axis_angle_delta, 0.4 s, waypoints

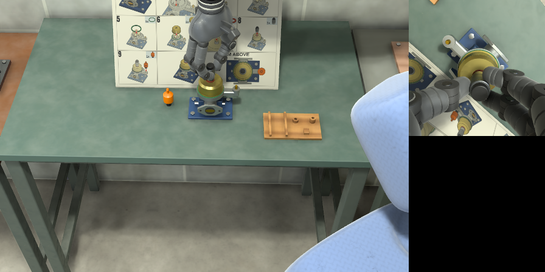R 768 78 147, 0 0 -100, -40 92 0, 11, tips 0 -18 176, 15 16 178, -15 16 177. Base. Camera -232 378 1070, 64 -18 -75, -28 -96 -1

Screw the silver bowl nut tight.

position: -0.4 0.0 0.1; rotation: -0.01 0.01 -1.00 45.3; gripper: 0.0; thumb: 0.0 1.3 -0.6; index: 0.0 -1.1 -0.4; middle: 0.0 -0.9 -0.4
base: 0.0 0.0 0.0
